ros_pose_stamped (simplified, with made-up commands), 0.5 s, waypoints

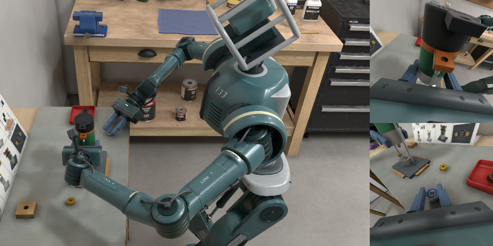R 469 -128 33, 63 65 -43, 71 -70 -1, 30. L 528 48 117, 0 -94 -34, -100 0 0, 58. Base. Camera 356 1043 988, -11 -78 -61, -99 8 7
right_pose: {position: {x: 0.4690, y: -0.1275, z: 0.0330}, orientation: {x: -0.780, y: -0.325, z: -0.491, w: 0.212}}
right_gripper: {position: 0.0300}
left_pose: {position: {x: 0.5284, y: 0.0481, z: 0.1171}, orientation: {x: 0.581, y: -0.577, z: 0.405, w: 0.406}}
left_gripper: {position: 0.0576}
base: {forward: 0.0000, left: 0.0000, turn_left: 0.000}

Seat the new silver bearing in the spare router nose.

right_pose: {position: {x: 0.4669, y: -0.1074, z: 0.0727}, orientation: {x: -0.812, y: -0.300, z: -0.463, w: 0.187}}
right_gripper: {position: 0.0240}
left_pose: {position: {x: 0.5280, y: 0.0484, z: 0.1192}, orientation: {x: 0.580, y: -0.577, z: 0.407, w: 0.407}}
left_gripper: {position: 0.0464}
base: {forward: -0.0005, left: 0.0002, turn_left: 0.000}
